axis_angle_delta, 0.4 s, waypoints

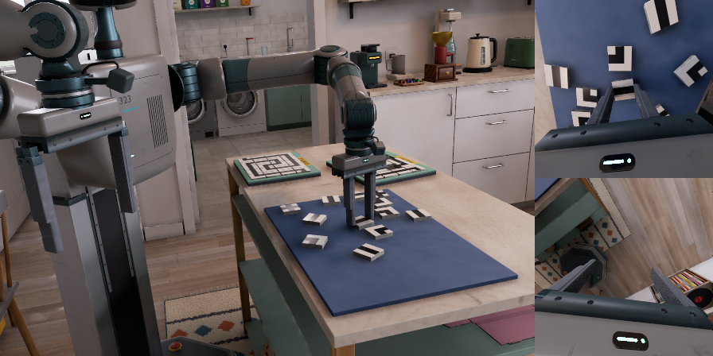R 398 -451 258, 0 0 -100, 0 -100 0, 128. L 591 184 31, 1 0 -100, -57 -82 0, 47. Base. Camera 913 -889 509, -45 84 -31, 89 45 -7

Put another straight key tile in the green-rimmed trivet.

right position: 0.0 0.1 0.0; rotation: -0.78 0.61 -0.15 0.1
left position: 0.0 1.1 2.0; rotation: 0.02 0.86 -0.52 0.5; gripper: 3.7
base: 0.0 0.0 0.0
